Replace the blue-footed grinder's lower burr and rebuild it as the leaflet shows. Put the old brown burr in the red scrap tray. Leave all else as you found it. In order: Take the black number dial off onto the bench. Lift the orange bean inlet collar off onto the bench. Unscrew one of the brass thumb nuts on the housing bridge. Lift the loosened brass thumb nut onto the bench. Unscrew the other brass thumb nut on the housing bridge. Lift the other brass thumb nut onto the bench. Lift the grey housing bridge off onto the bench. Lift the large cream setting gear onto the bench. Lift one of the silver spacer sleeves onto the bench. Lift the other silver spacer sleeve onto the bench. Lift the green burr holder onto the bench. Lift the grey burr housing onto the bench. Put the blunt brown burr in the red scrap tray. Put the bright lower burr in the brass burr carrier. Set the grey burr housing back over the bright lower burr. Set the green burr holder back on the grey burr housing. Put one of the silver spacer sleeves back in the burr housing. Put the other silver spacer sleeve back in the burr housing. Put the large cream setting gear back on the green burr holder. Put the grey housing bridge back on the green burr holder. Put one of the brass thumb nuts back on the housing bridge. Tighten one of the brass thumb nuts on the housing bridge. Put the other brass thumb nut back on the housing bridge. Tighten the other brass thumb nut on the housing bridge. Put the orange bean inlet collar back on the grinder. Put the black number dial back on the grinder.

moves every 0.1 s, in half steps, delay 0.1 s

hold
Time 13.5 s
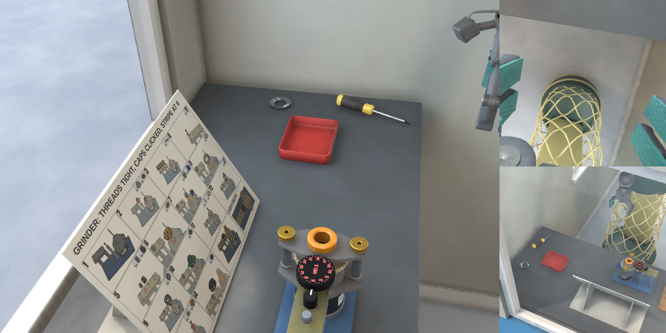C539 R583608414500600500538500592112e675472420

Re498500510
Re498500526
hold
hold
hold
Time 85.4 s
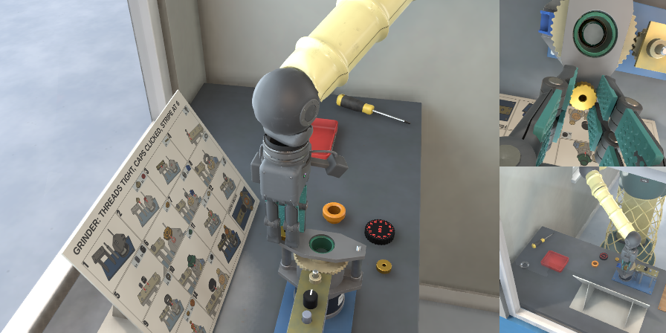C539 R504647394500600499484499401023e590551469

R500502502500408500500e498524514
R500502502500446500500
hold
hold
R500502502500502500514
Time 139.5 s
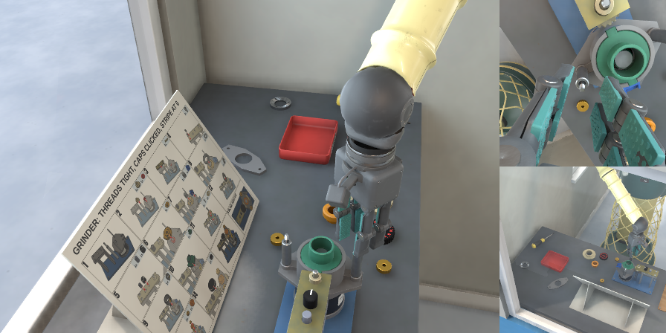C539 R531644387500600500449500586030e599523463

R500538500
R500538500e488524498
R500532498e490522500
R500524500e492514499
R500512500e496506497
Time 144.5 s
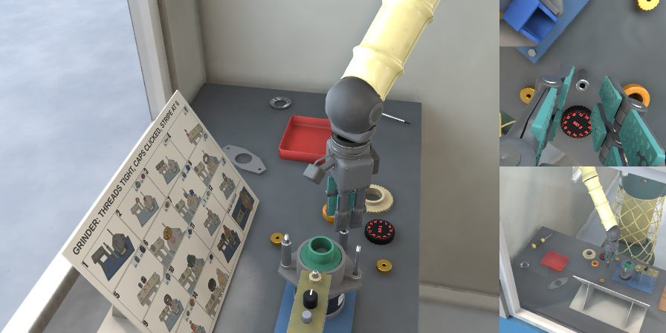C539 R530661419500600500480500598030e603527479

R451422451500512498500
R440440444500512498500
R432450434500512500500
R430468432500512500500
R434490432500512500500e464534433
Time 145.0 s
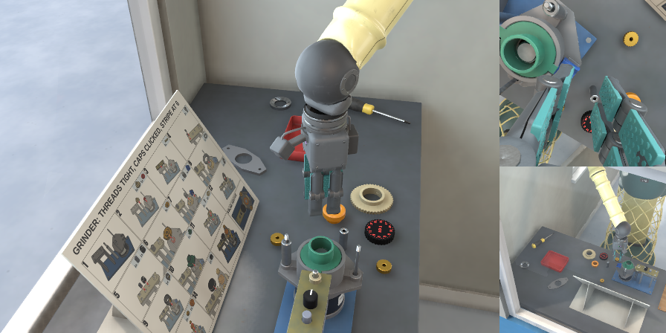C539 R515643405500600500492500600030e599526465

R442508444500510502500e467540444
R456518460500508502500
R476514476
R492506489
hold
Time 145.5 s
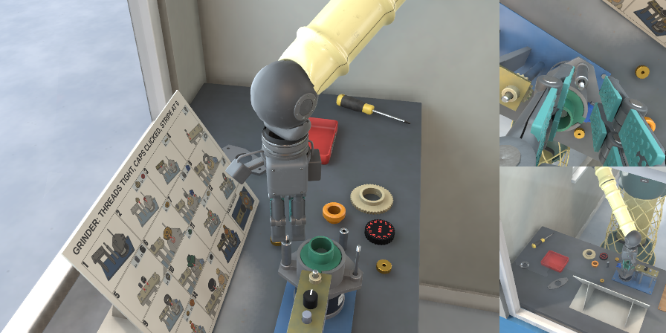C539 R504645394501600500499500600030e593534455

hold
hold
hold
R502518500
R502536502
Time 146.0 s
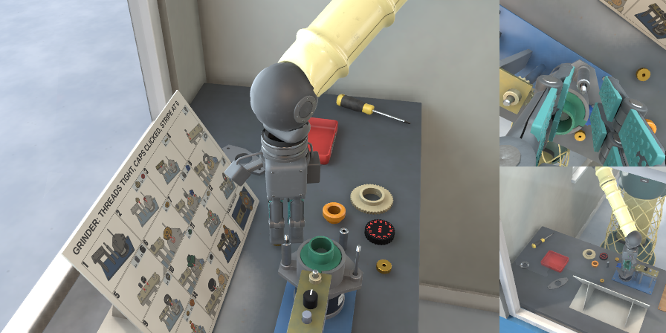C539 R503645394500600500498500600030e592534455

R500546502500502500500
R498540500
R502526498
R502510498
R500502500
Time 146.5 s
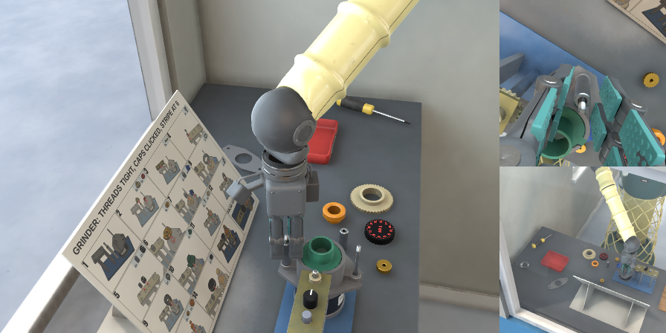C539 R504655394500600500499500600030e591538453

R500500500500500500470
hold
hold
hold
hold
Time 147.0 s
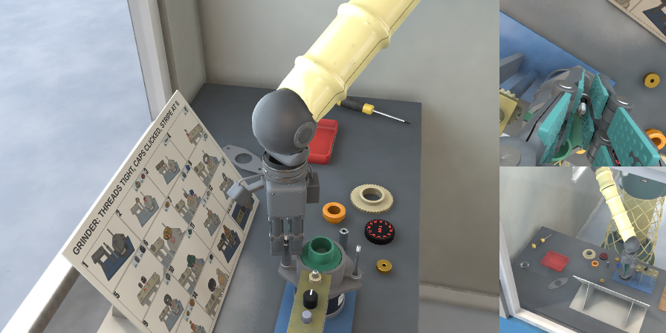C539 R504655394500600500499500600010e591538453

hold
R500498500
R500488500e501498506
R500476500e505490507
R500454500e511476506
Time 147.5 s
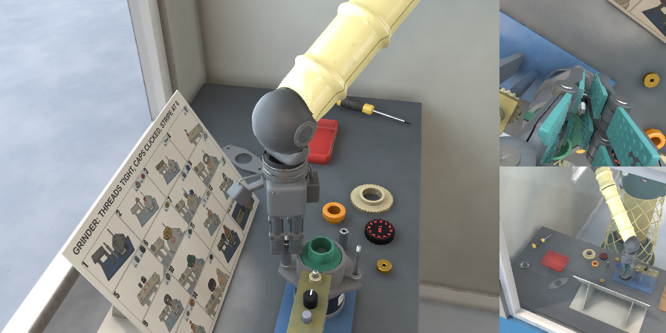C539 R504654394500600500499500600009e591538454

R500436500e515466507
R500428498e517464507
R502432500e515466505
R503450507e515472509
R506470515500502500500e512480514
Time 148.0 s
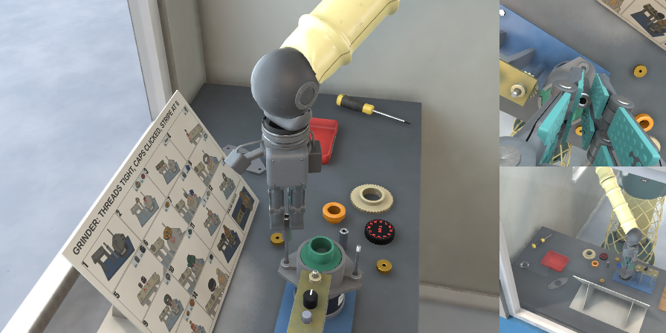C539 R504638394500600500499500600011e594530455

R517494535500508500500e514486529
R525514557500510500500e516488541
R531542570500512500500e514496549
R532562574500516500500e510506548
R530578566500518498500e503518541
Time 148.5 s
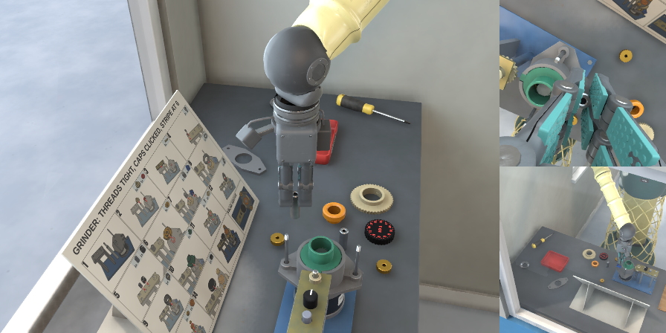C539 R510641408499600500508500600009e599527467

R525586557500516498500e497526530
R521594548500516500500e491532519
R518596541500516500500e488536512
R515588533502516500500e485538506
R511576522502512500500
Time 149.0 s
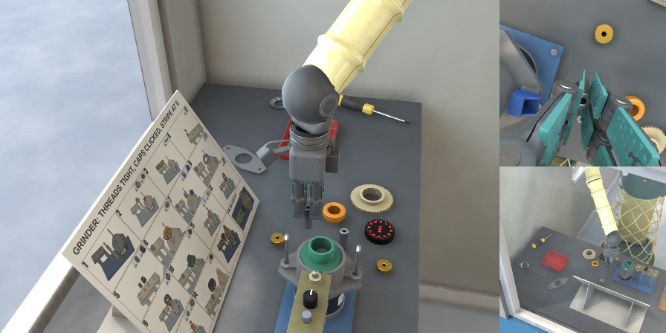C539 R516665421500600500523500597009e597536472

R506558511500508502500
R504542503500504502500
R502524500
R502514500
R500508500
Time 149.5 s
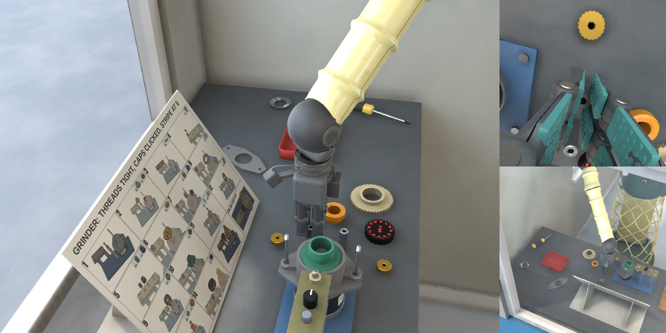C539 R517677424500600500529500596009e594540471

hold
hold
R500508500500500500521
hold
hold
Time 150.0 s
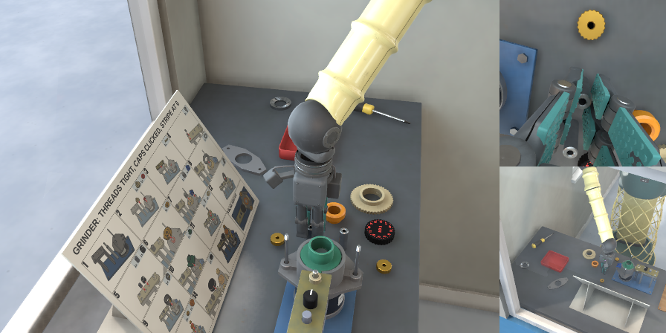C539 R517679424500600500529500596031e594541471

hold
R500486498
R500468498
R500448500500500500521e514470510
R502430500500504500500e520462513
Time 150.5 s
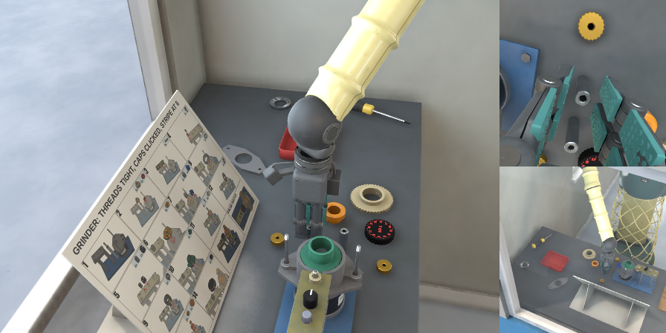C539 R517673424499600500529500596032e596537472

R501414496500508500500e525450508
R502402490500510498500e528444503
R502404476500512498500e524446492
R501420460500512500500e516454478
R500442437500510500500e504466460
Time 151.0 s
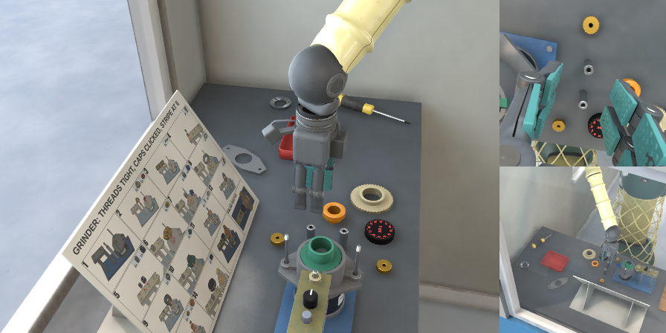C539 R517649419499600500537501593051e602523471

R502464415500512498500e493478442
R502482401500512498500e487488431
R502498399500512500500e483498428
R504512415500510500500e482506436
R501520441500508500500e485510453
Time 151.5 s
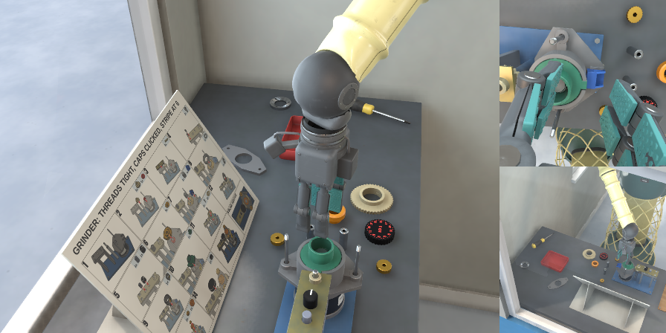C539 R517645395500600500547500588051e599521454

R502516466e490510474
R500508486500502500500e495506491
R500500498
hold
hold
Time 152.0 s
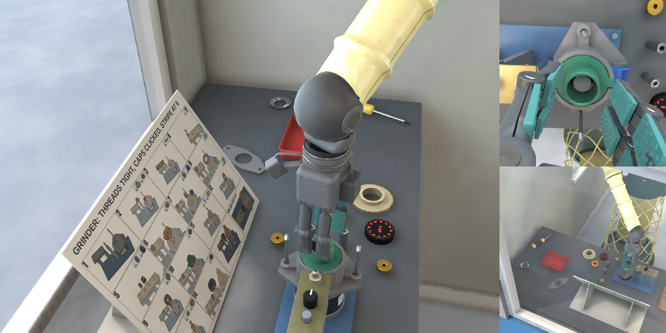C539 R517647391500600500549500587051e597522450

R500514498
R500528498500500502500
R500532500
R500526500
R500514500
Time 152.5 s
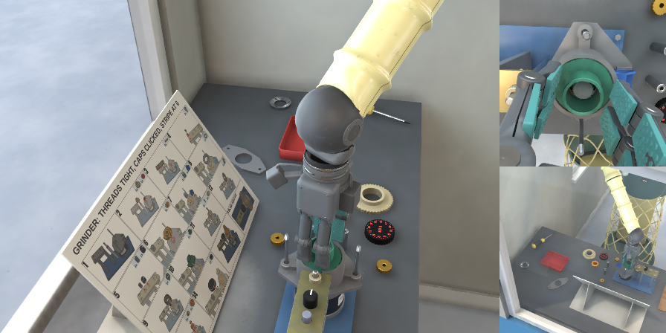C539 R517653390499600500549500587051e596525449

R500506500
hold
R502500500498500500460
R500498500500500500460
R500500500500500500460
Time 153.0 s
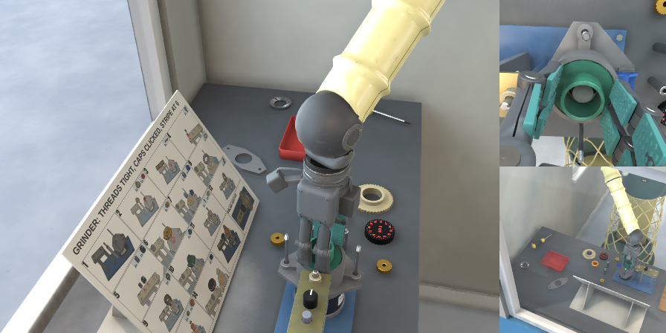C539 R517654391499600500549501587038e596525449

R500500498500500500462
hold
hold
R500494500
R500484500
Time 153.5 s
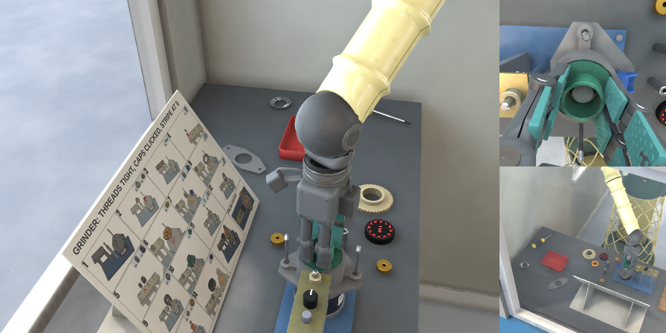C539 R517654390499600500549501587038e596525449

R502468500
R502450500e514478512
R502448500
R503462505
R507478519500502500500
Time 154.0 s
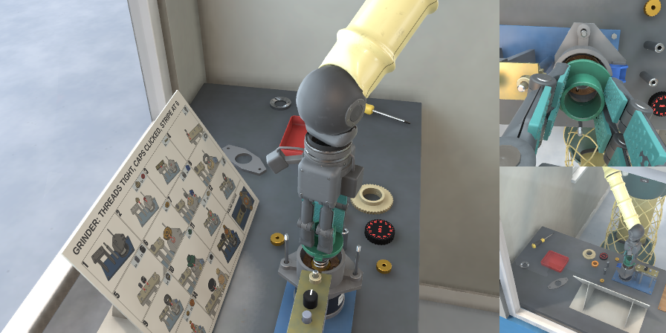C539 R518643391499600500549501587038e599519451

R514492541500504500500
R520500564500506500500e519486548
R527506585500508498500e522488562
R531512596500508498500e526488567
R533518599500508500500e526488565
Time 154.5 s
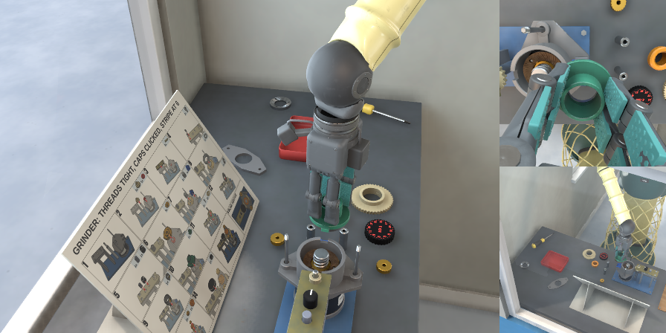C539 R523644407499600500553501585038e603516460

R531520594500508500500e526492561
R531524596500508498500e525496559
R533528597500508498500e525500559
R531530594500508500500e525502559
R530532592502510500500e524504555
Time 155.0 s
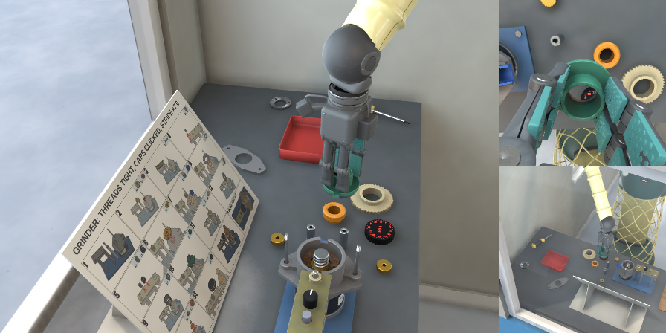C539 R532652435499600499560501580038e612515481

R532534592502510500500
R530536590500508500500
R530540590500508498500e520516552
R528542590500508498500e518520552
R528546588500508500500e517522547
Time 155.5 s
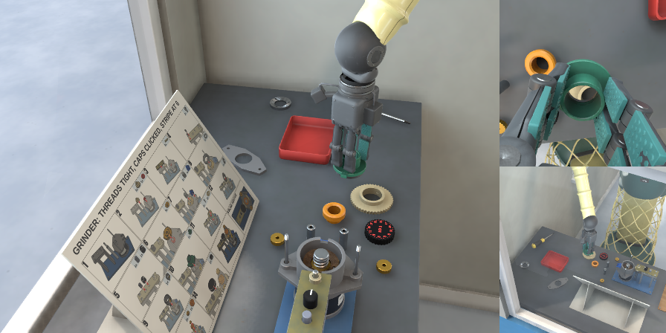C539 R540662460500600499567501575038e617519495

R527548583502508500500e515524543
R528552579502508500500
R523550569500508500500
R518544552500506500500
R511536534502504500500
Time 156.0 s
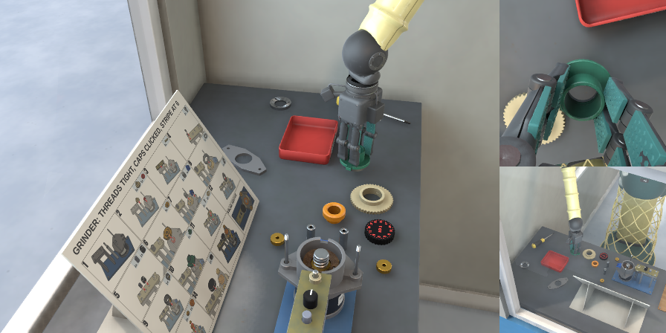C539 R547676480500600499572501570038e620526505

R506528515502502500500
R502520502e493514503
R500514498
R500508498
hold
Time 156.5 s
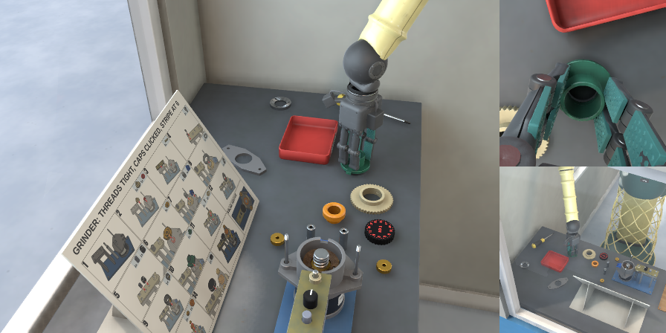C539 R547681482500600500572500569038e619529506

hold
R502510500500500500513
hold
R500506500
hold
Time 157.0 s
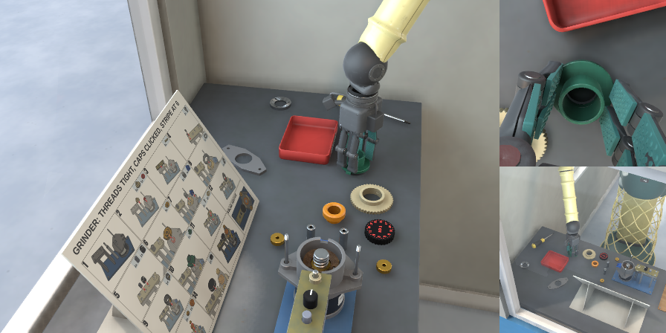C539 R547682483500600500572500569051e618529506

R500488498
R500472498
R500460498
R501460496
R496464485500504500537
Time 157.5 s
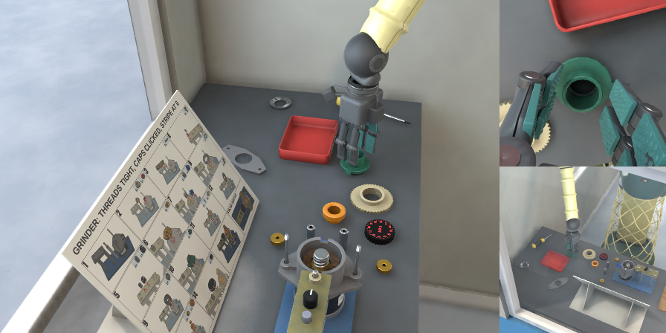C539 R548675482499600500572501569051e621525506

R489468466500506500500e500482486
R483468444500508500500
R478466425500510500500
R472464410500510500500e473476441
R471464406500512500500e474480439
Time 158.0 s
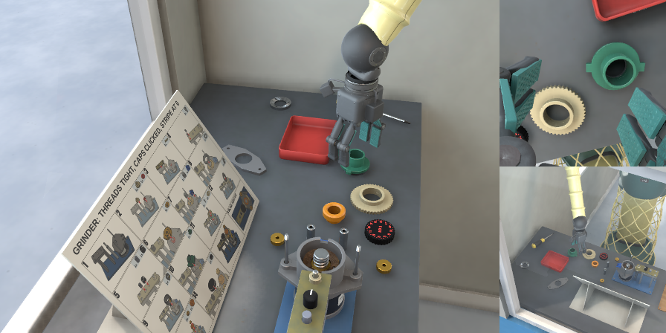C539 R542666466499600500577501563088e618518496

R471466406500512500500e474482437
R471468406500512500500e474482435
R469470406500512500500e474486433
R469470404500512500500e476488433
R471470404498512500500
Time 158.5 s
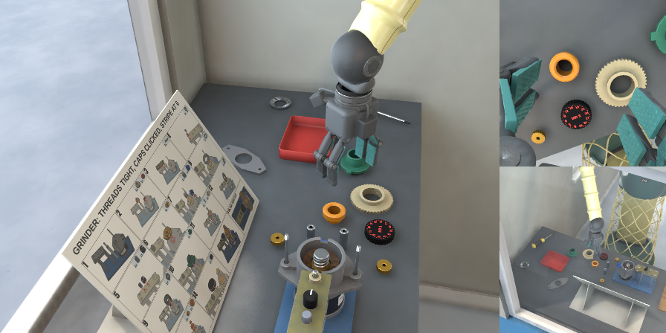C539 R534657441499600500584500554088e611514477

R471470406498512500500
R469472406500512500500
R469472406500512500500e481496432
R469472402500512502500e482500438
R471474404500512502500
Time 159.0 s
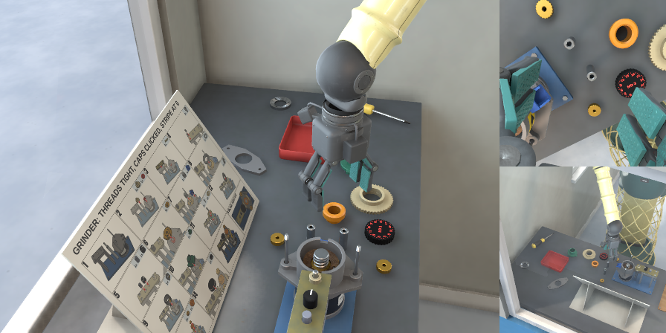C539 R525650415500600500590500544088e605512458

R471474406500510500500
R470476408500510500500
R474482421498510500500e488510447
R481488440498508502500e490510464
R488500464500504502500e492510476
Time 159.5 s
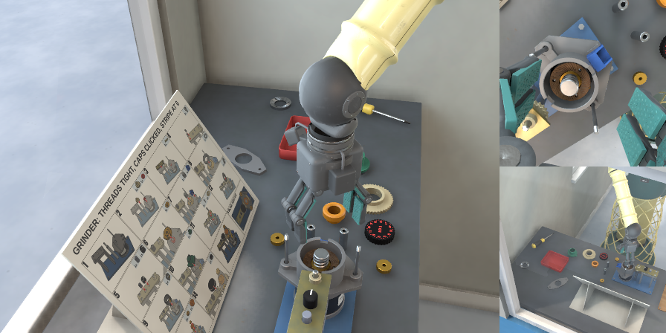C539 R518644393500600500594500535088e601514442

R495512481500502500500e492510485
R499516492
hold
hold
hold
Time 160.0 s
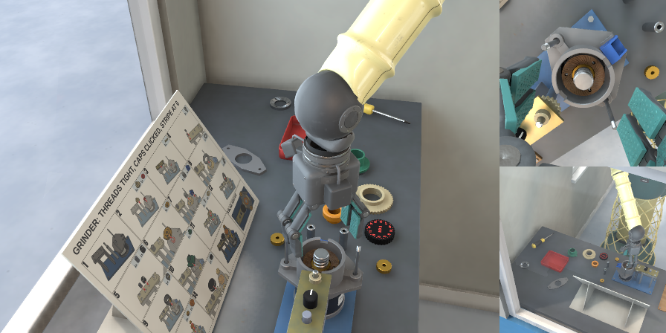C539 R518646390500600500594500534088e600516440

hold
R498516500
R498534500
R500550500
R500554500
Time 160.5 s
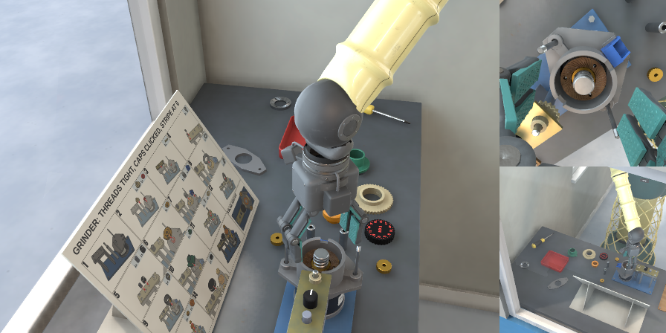C539 R517651390500600500594500534088e599518439

R500546500e486526498
R502534500e490520500
R500518500500500502500e494510499
R500508500
hold
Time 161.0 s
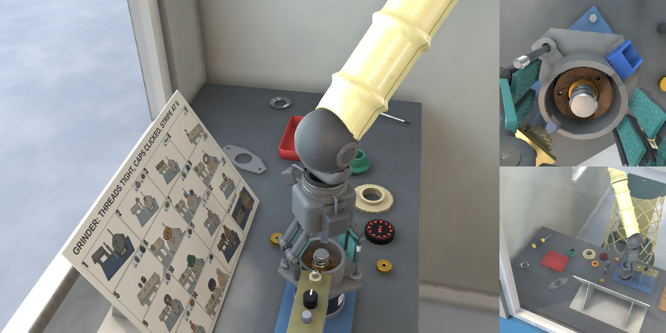C539 R517661390499600500594501534088e595524438

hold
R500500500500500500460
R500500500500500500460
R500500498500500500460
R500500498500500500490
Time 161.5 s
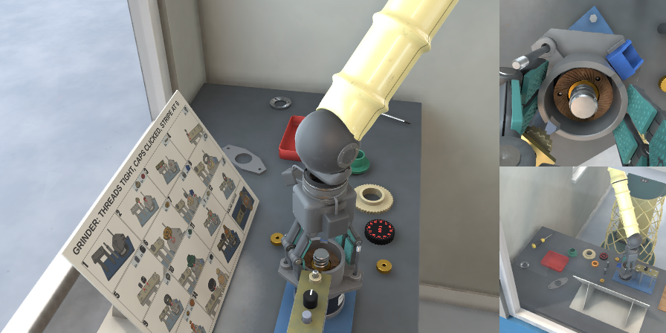C539 R517661390499600500594501534076e595524438

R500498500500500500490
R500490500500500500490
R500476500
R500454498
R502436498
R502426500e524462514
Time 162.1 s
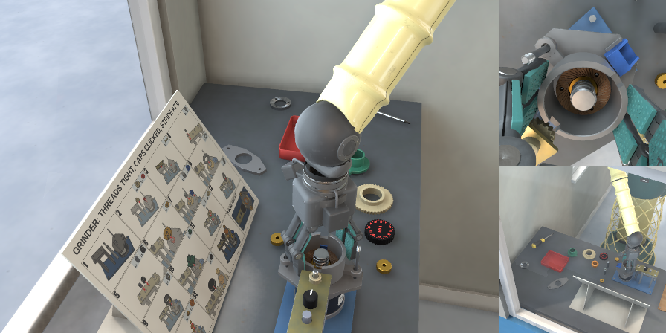C539 R517654390499600500594501534076e598518438

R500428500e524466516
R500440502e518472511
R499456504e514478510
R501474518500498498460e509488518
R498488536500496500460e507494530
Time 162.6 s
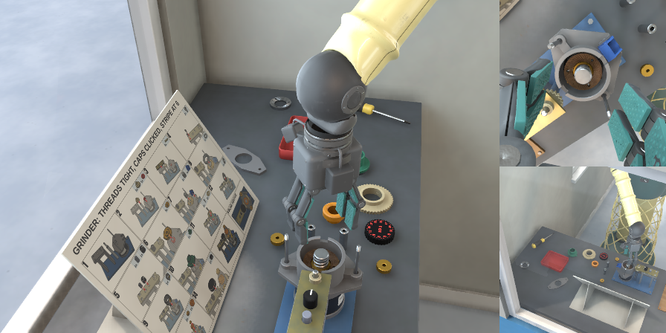C539 R517639391499600500594501534066e603511442

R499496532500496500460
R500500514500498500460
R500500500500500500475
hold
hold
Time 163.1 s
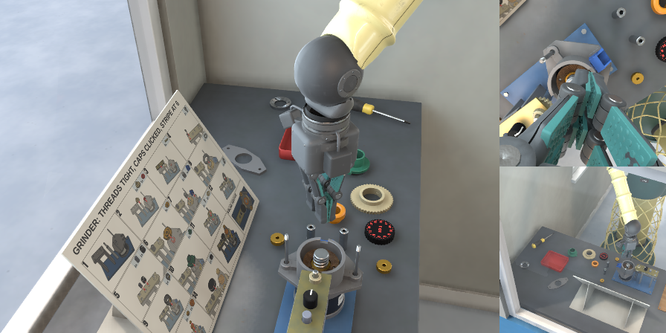C539 R517638396499600499593501536000e604511446

hold
R501500494500500500540
R502502488500500500540
R500510486500500500540
R500520488502502498540
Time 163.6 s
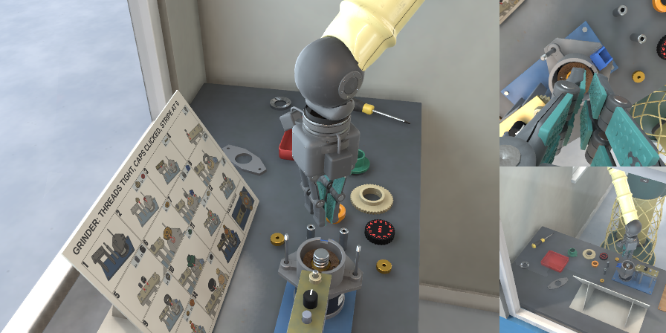C539 R518638395499600499593501536032e603512444

R502526488502502498540
R503526484500502500535
R503532484
R502540488500502500500
R499544494e483526493
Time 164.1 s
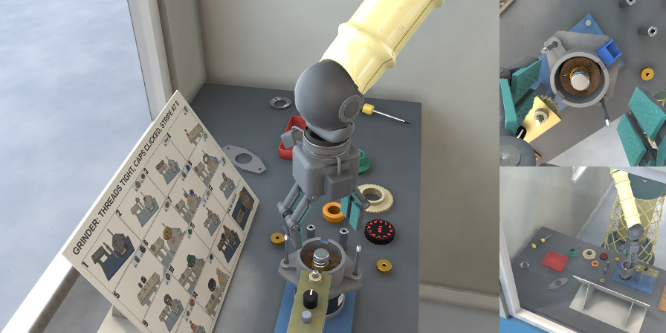C539 R518646391500600500594500534088e600516439

R498540498e486524498
R502524500
R502506500
hold
hold
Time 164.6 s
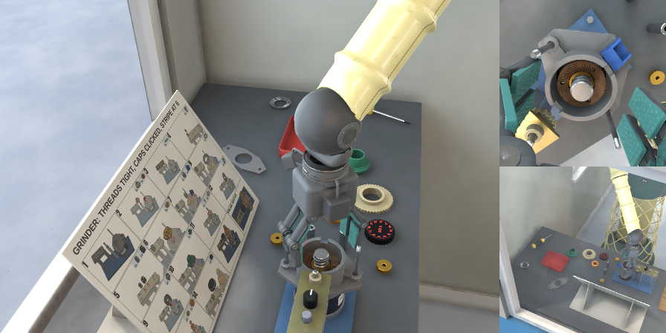C539 R518653391500600500594500534088e598519439

R498516498
R499532496
R501538496
R500530498
R500518500
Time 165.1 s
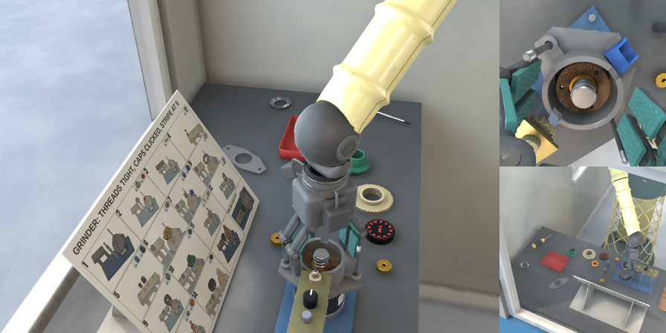C539 R518659390500600500594500534088e596523437

R500508500
hold
hold
R502500500500502500460
R502500500500502500460
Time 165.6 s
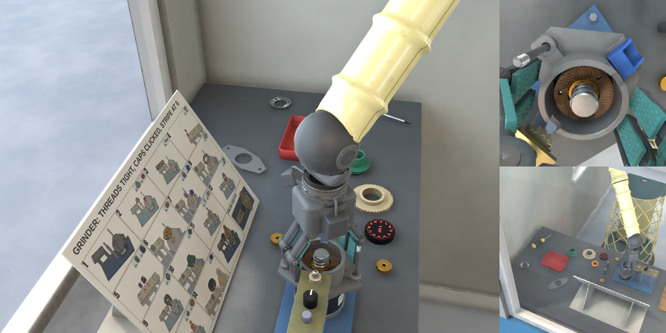C539 R517661390500600500594500534088e595524437

R500498500500500500460
R500500500500500500460
R500500500500500500490
R500500500500500500490
R500494500500500500490
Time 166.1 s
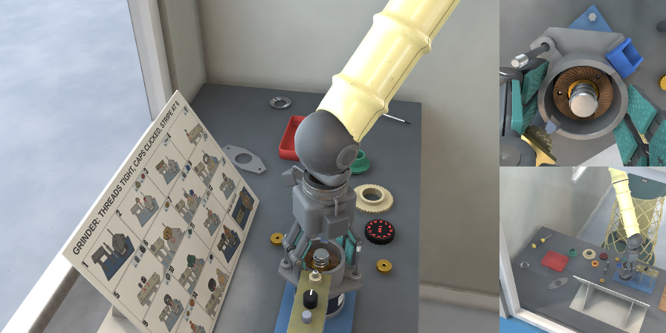C539 R518661390500600500594500533076e595524437

R500484500e504492511
R500466500
R500446500
R500430500
R500424498
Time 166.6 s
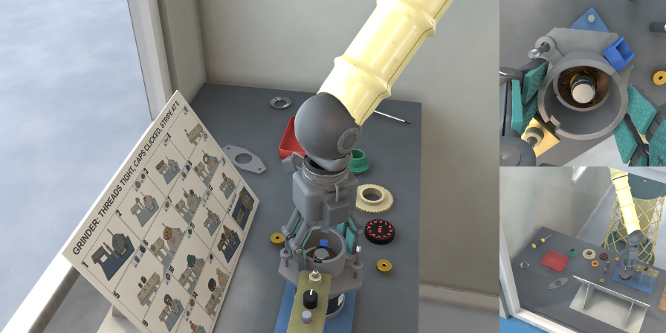C539 R517651390500600500594500533076e599518439

R500430500e522466514
R500446500
R500464510500498500500
R499480528500496500500
R497496554500494500500
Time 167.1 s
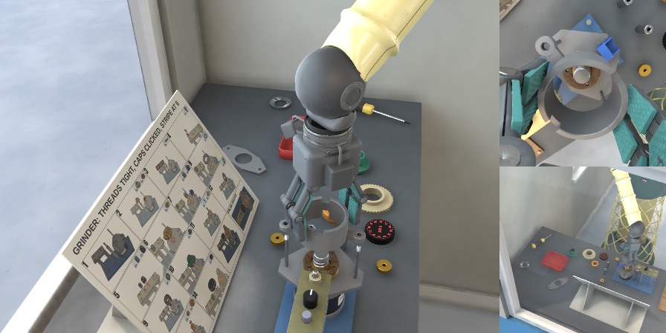C539 R517638393500600500594500535076e603511442

R498512577500492500500e503508557
R495526590498490500500
R495536594500490500500
R497544595500490500500
R498550589500488500500e494534562
